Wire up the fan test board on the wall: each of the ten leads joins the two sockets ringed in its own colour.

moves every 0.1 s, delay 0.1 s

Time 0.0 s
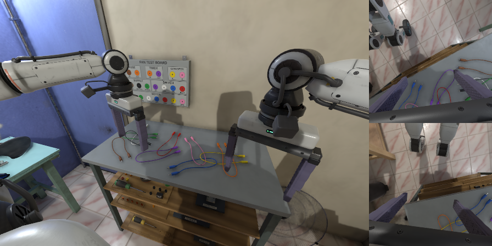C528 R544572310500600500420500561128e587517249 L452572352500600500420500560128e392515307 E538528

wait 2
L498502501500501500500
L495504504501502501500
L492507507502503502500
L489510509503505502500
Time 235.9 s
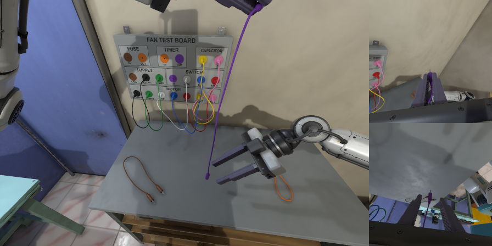C540 R523600309428569497510505401049e627554260 L528495319586530541551446433011e416526298 E500540

R487510500
R491508500
R495504500
hold
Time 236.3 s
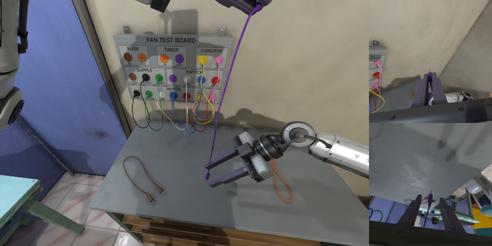C540 R519603309428569497510505401049e625556263 L528495319586530541551446433011e416526298 E500540

hold
R501500500500500501460
R501500500500500501460
R500500500500500500460
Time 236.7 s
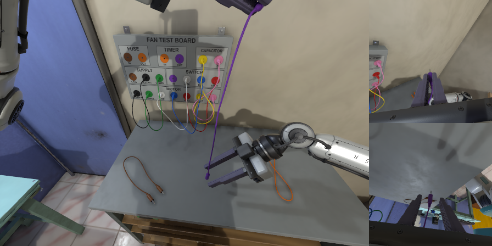C540 R519603309427568497509505401049e625556263 L528495319586530541550446433011e415526298 E500540

hold
R500500500500500500460
R500500500
hold
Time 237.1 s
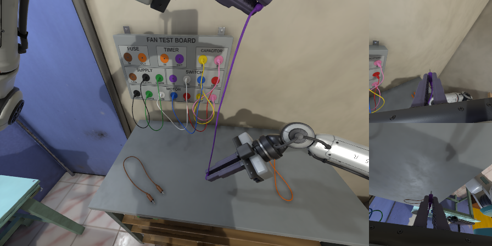C540 R519603309427569497509505401011e625556263 L528495319586530541550446433011e416526298 E500540

hold
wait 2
R499494500503498499500 L495504505499499500500
R497486499507497498500 L489509511498497500500
R495476499512495497500 L482516519497495500500
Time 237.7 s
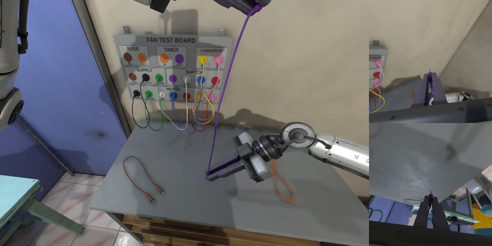C540 R518601309428569498511509401011e625555263 L527497321586531541551445434011e414528298 E500540

R494468500516493496500 L476522525496493501500
R492460503520491495500 L470528531495490501500
R491453505524491495500 L465533535494489501500
R491451509525491494500 L462535537493489501500
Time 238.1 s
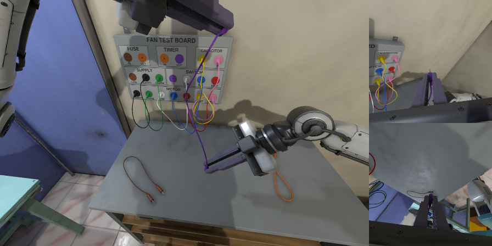C540 R515586309432573510523534409011e625549266 L515507333580534550559441445011e404536294 E500540

R491451513526492494500 L462535537492488500500
R490452518526493495500 L462536536492488500500
R491452523527495495500 L462536535492489500500
R492453528526496495500e488480516 L461536534491489499500
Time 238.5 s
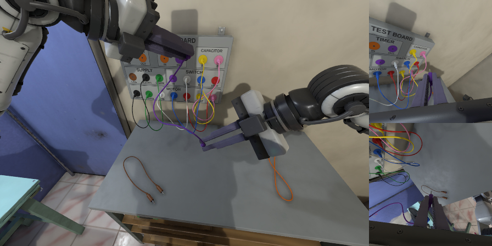C540 R511564316437571531537563432011e621541274 L498523349571540558567436463011e396545288 E500540

R492453532526497495500e488481515 L462537534491488499500
R493454537526499496500e488484513 L464537535491488498500
R494455540525500497500 L469536535492489498500e492508492
R494457544523501497500 L484533535494492499500e501507499
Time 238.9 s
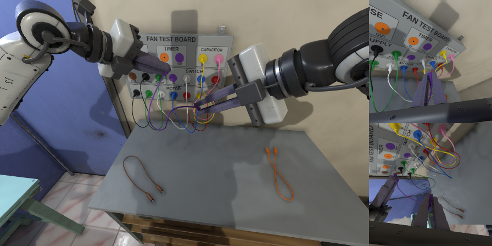C540 R508542331440558555544581463011e615533280 L482538364562547563570430484011e391550284 E500540

R495459546522503498500 L500528534496495500500
R496466544519503499500 L510522528498497500500
R497472538516503499500 L513514521
R498479527511502499500 L512509515
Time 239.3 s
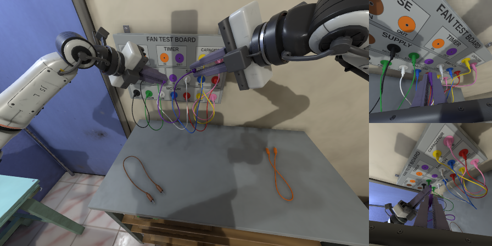C540 R506528348443542571547587485011e610531284 L481550377558550564570429493011e395552287 E500540

R499487518507502500500 L510507512
R500494509 L506504506
hold
R500500500501500500500
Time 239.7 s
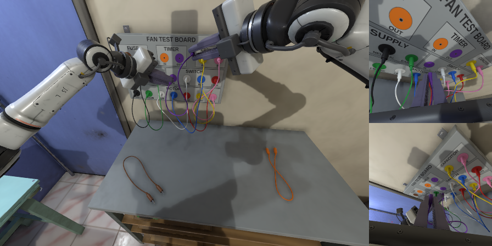C540 R505521357446534577547588494011e607530287 L485553382557550565570429493011e400553290 E500540

R500500500
hold
L500500500
hold
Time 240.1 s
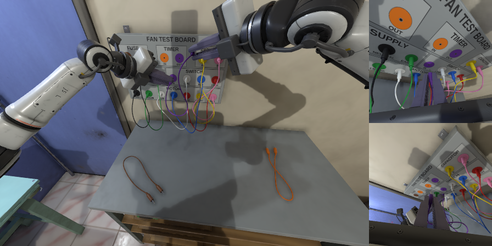C540 R505521357446533577547588495011e607531287 L485553382557550565570429493011e400553290 E500540

hold
L500501505
L501501509
L502500509
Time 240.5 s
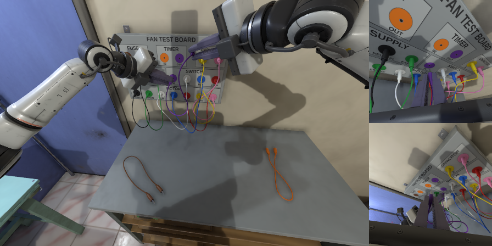C540 R505521357446533577547588495011e607531287 L485553384557550565570429493011e401553290 E500540

L501500508
L500500508
L501500509501499500500
L501500510
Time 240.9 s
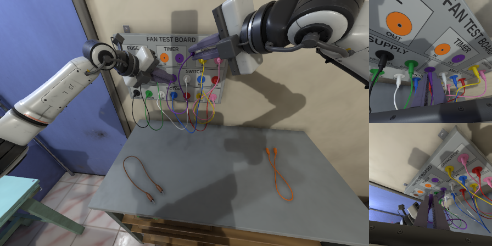C540 R505521357446533577547588495011e607531287 L486553387557550565570429492011e404553292 E500540

L501500512
L501500513
L501500514502498499500
L501500513
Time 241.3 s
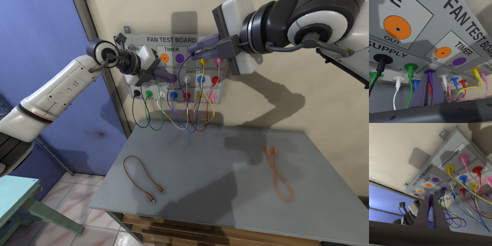C540 R505521357446533577547588495011e607531287 L486553390558550564570429493011e406552294 E500540

L500500509
L499500504502499500500
L499500499501499500500
L499500498
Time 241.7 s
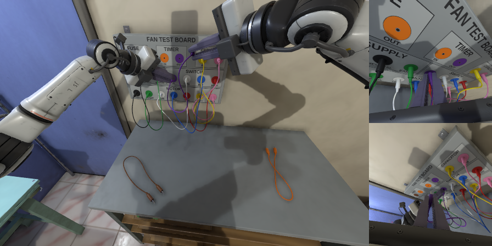C540 R505521357446533577547588495011e607531287 L486553389557550565570429493011e405552292 E500540

hold
hold
L499500498500501500515
hold
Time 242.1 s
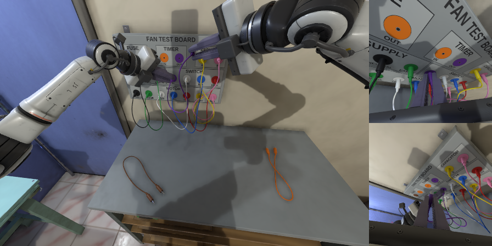C540 R505521357446533577547588495011e607531287 L486553389558549565570429492011e405552292 E500540

hold
hold
hold
hold
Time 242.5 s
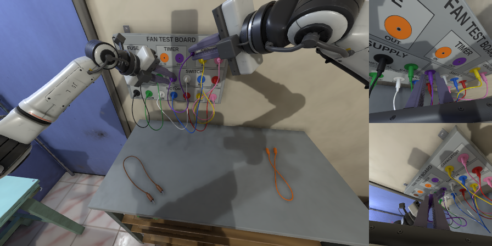C540 R505521357446533577547588495011e607531287 L486553389558549565570429492026e404552292 E500540

R499501502499500498500 L498498497
R496503506499500494500 L494494492
R492505513499500489500 L487490485
R488509520498500485500 L482486477
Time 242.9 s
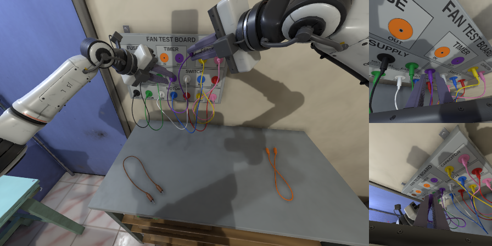C540 R503522360449539577555583494011e603528289 L483551385558550565570429492026e401552290 E500540

R485513527498500484500 L478484468
R483517533499500487500 L475484459
R484517532500500492500e473496512 L475494458500500500474
R487515527 L480511465
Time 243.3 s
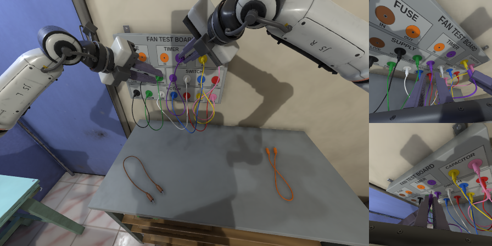C540 R496529373458551575570571492011e590523296 L472545369557549566570429492026e388551280 E500540

R491511521 L486521476499501500500
R493510517 L492520487
R495506512 L497514494
L499506498500501500500
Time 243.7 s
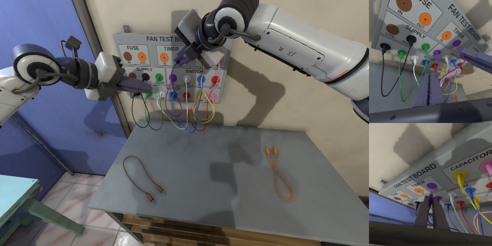C540 R493533380458550575570571492011e585525298 L468553362558549565570429492000e381555272 E500540

L500502499
hold
L500500500
hold
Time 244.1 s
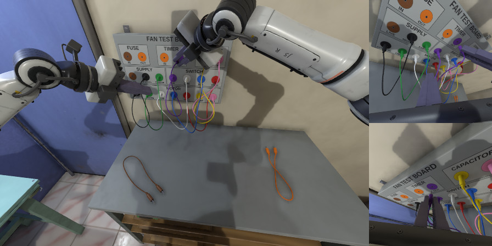C540 R493533381458550576570571492011e585525298 L468553361558549565570429491000e381555272 E500540

R500500500
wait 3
R501500503500500499500
R502500507500501499500
R501500508
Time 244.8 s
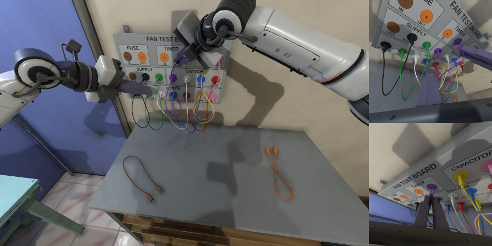C540 R493533382458550576571570492011e584525299 L468553362558549565570429491000e381555272 E500540

R501500508
R501500508
R501500509501500500500
R501500510
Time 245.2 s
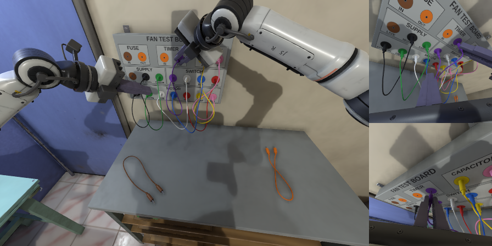C540 R493533385459550576571570492011e582525299 L468553362558549565570429491000e381555272 E500540

R502500512501501500500
R502500512
R502500514
R502500514
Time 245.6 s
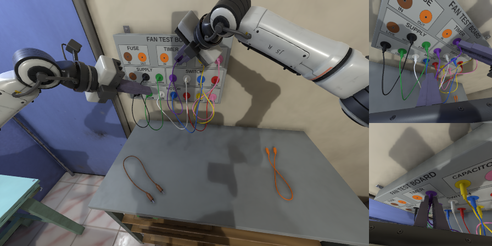C540 R494533388459551576571570492011e581525300 L468553362558549565570429491000e381555273 E500540

R502500509
R501500504
R501500498501501500500
R500500497
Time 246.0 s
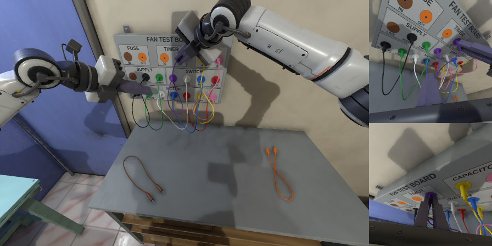C540 R494533388459550576571570492011e582525299 L468553362558549565570429491000e381555272 E500540

hold
R500500498500500500500
hold
R500500497500500500515
hold
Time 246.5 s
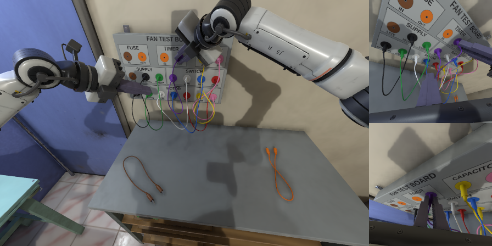C540 R494533387459550576571570492011e582526299 L468553361558549564570429491000e381555272 E500540

hold
hold
hold
hold
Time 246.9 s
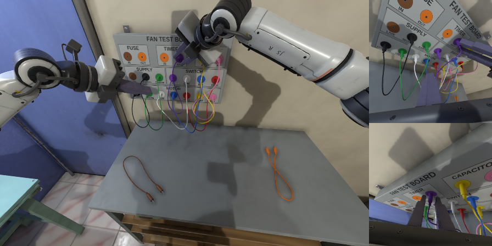C540 R494533387459550576571570492026e582526299 L468553362558549565570429491000e381555272 E500540

R501500499 L500500500500500500540
R503496494 L501499498498499500540
R506492488 L503498495496498499540
R510488480 L505497492494497498540
R512485471e520490491 L506496490491496497540
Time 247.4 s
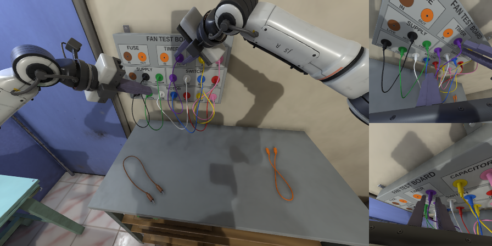C540 R496531383459550576571570492026e584525298 L469553360558551564569428496004e381554273 E500540

R516482461 L507494486488496497534
R520484455 L509494483486495496500
R530494457499499498500 L511495480484493495500
R541508464500498496500 L512496479482492495500
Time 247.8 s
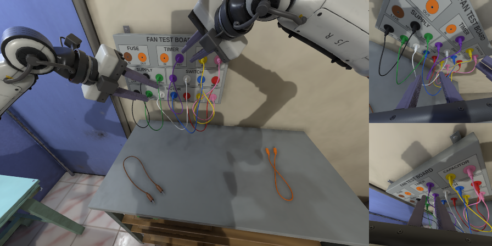C540 R506524363459550576572570493026e599522291 L473550352556561556563425518049e384551278 E500540

R548520474500497495500 L513497477481493495500
R550528481500496495500 L513499477481493495500
R550531485500496494500e543518460 L513502477481492494500
R551533486500497493500e539515456 L513504477481492494500
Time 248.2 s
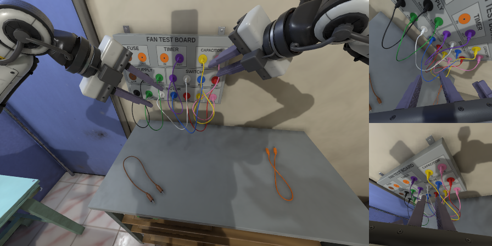C540 R528535354459552575577564497026e619529276 L479550342556570544553429547049e389547283 E500540

R550533486500498493500e534514454 L513506476481492495500
R549535486500498493500 L513508476481492495500
R548537487500498492500 L513511476481493494500
R547537488500498491500 L513513477481493494500
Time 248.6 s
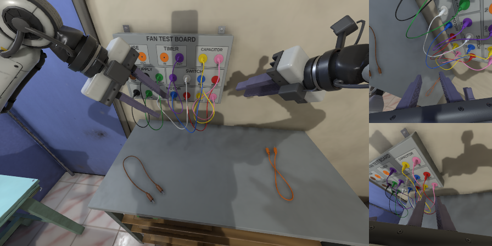C540 R550550348463556574584555501026e632535255 L484553332558576529540442571049e392547285 E500540

R546539489500498490500 L513514477481492494500
R545541489500498490500 L513516477481493495500
R543543489500499489500 L513518478482493495500
R542544491500500488500 L513519478483493495500
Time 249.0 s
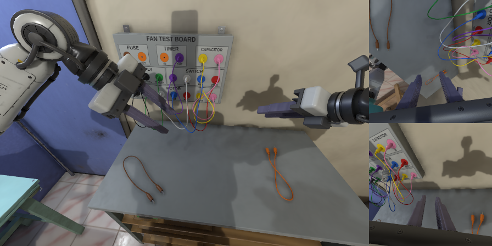C540 R570568343470560574591541503026e637537236 L490560322562577514526463589049e393551286 E500540

R539547492499500487500 L512521478483493495500
R536549494498500486500 L512522480483493495500
R533550495498500485500 L511521482485494495500
R529550496498501484500 L510519484487495496500
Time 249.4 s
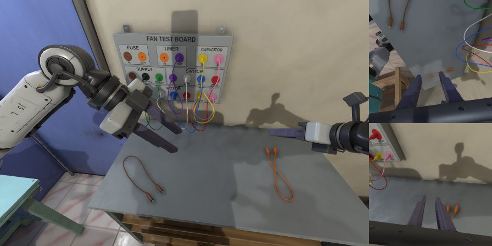C540 R586590340483566573598521503026e638536228 L496569312567574502514485598049e393558283 E500540

R522545498498501485500 L508516487489496497500
R516537499498501487500 L506513490491497497500
R511527499498501491500 L504510492494497498500
R506518500499501494500 L503507494496498499500
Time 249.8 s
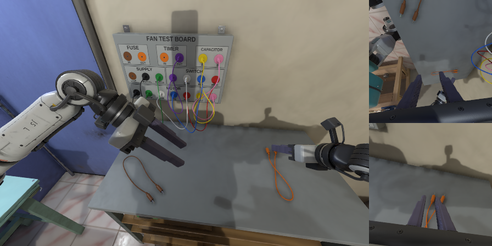C540 R593606340497570571600503502026e637539232 L499575308570571496508498600049e392563281 E500540

R504509500 L502503497
R501503500500500499500 L500501500499500500500
L500500500
hold
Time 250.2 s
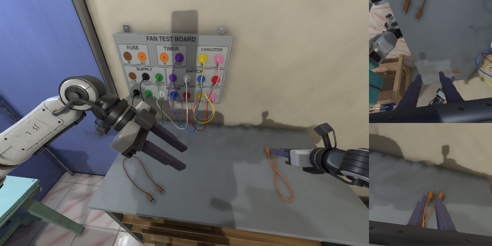C540 R594609340499570571600499502026e637540234 L499576307570571495508500600049e392563280 E500540

R500501501 L500500500
R500506506
R499514511
R499521517500499500500e497507520
R499524520
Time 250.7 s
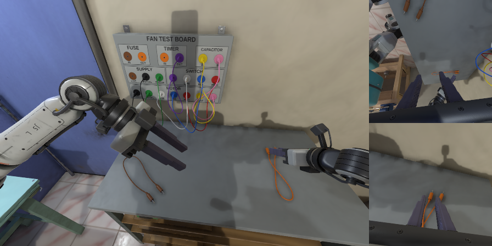C540 R594612342499570571600500502026e637541236 L499576307570571495508500600049e392563281 E500540

R499520518500499500500
R499517511
R500508506
hold
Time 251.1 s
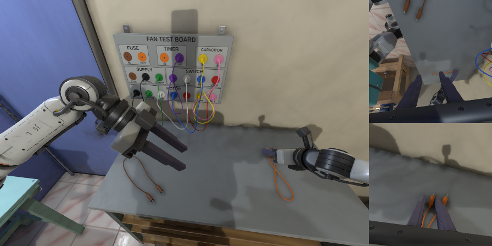C540 R594621350498571571600500503026e635545245 L499576307570571495508500600049e392563280 E500540

R501502502500500500474
hold
hold
hold
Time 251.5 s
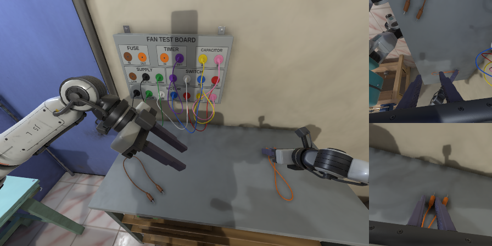C540 R594621350498571571600500503026e635546245 L499576307570571495508500600049e392563281 E500540

R501502501500501499500
R501502500
hold
hold
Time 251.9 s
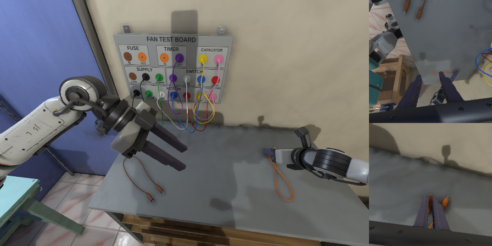C540 R594621350498570571600499503010e635546245 L499576307570571495508500600049e392563280 E500540

R501494499
R501485499499500500500
R499471499499500501500
R496462498499500502500
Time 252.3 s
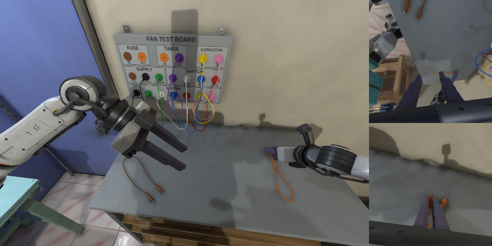C540 R594614350498571570600500503010e635544243 L499576307570571495508500600049e392563280 E500540

R488454494499499504500
R479449489499498506500
R471449485499498509500
R466452483499498510500
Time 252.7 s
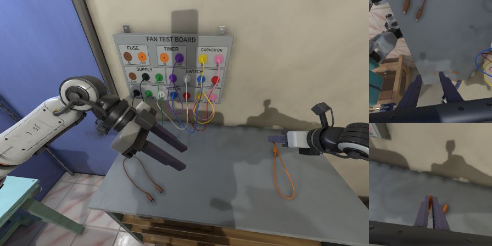C540 R585593345490571569599509505010e637539238 L499576307570571495508500600049e392563280 E500540

R464453482499497511500
R463453481499497511500
R464453481499497511500
R463453482499497511500
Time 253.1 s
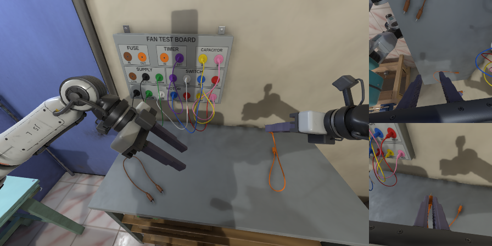C540 R571575338478570568597523508010e637537237 L499576307570571495508500600049e392563280 E500540

R463452482499497511500
R463452482499497511500
R464453482499497511500e495489515
R464453482499498511500
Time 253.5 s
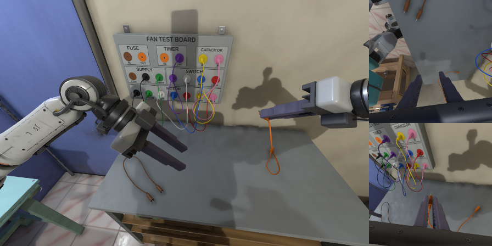C540 R553551328462566565591540512010e636533243 L499576307570571495508500600049e392563280 E500540

R465454482499498510500
R468457484499497510500
R474461487499497508500
R480466490499498506500
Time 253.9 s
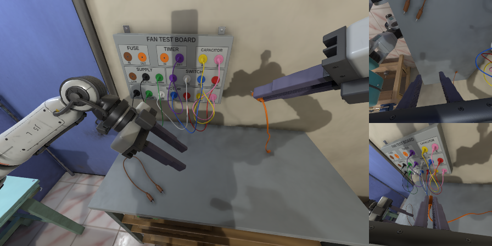C540 R540532321451561563584553514010e632528252 L499577307570571495508500600049e392563280 E500540

R487472494500499504500
R492477496500500503500
R495481498500500502500
R497482499
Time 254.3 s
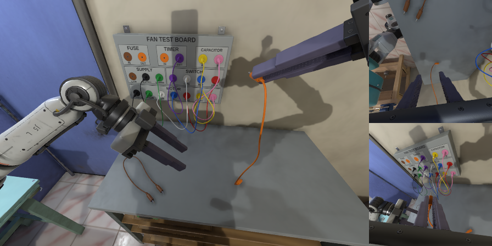C540 R535521319448559562581557514010e629524258 L499577307570571495508500600049e392563280 E500540

R498482499e496489504
R499481500500500501500
R500481500
R500480500
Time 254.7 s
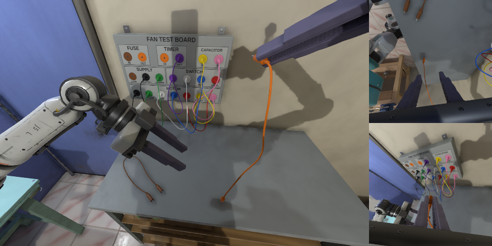C540 R535513318447558562581558514010e627519260 L499577307570571495508500600049e392563280 E500540

R500474500
R499470500
R499474500
R500481500
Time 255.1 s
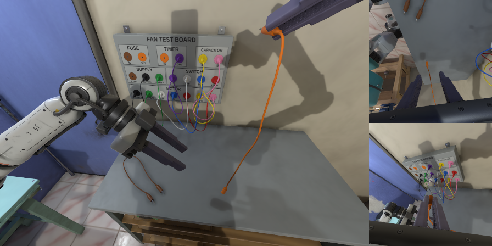C540 R535501318447558562581558514010e623513264 L499577307570571495508500600049e392563280 E500540

R501490500
hold
hold
hold
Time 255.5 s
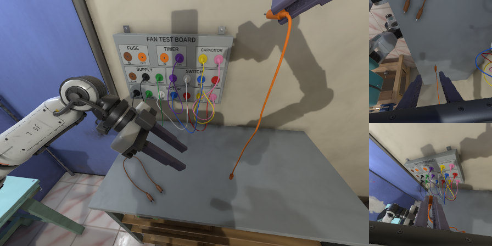C540 R535498318447558562581558514010e622512265 L499577307570571495508500600049e392563280 E500540

hold
hold
hold
hold
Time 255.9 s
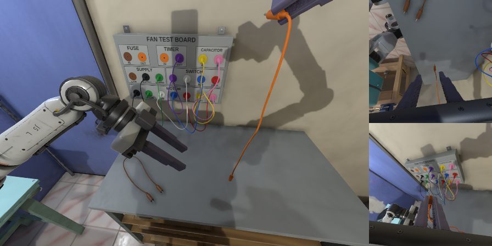C540 R535499318447558562580558514010e622512265 L499577307570571495508500600049e392563280 E500540

hold
hold
hold
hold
